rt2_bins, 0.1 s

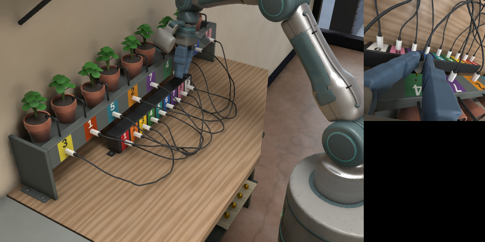R 636 -141 138, 0 30 -95, 3 95 30, 11. Base. Camera -8 1009 886, 39 -71 -58, -87 -49 1

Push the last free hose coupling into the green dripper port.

0 129 128 128 128 128 128 255 128 128 128
